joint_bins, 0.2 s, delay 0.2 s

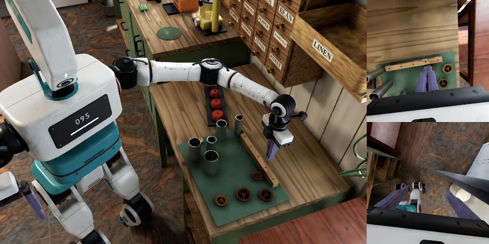R joints -2 123 34 118 -46 99 -125, 300 -310 396, -1 0 -100, -22 -97 0, 128. L joints 77 56 -71 59 -101 93 -115, 537 503 137, 0 1 -100, 89 -45 0, 3. Torso joints 316. Base. Camera 852 -265 1128, -49 48 -72, 71 70 -2

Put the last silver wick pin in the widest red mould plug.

128 128 128 128 128 128 128 255 117 159 130 161 138 122 131 0 128 128 128 128
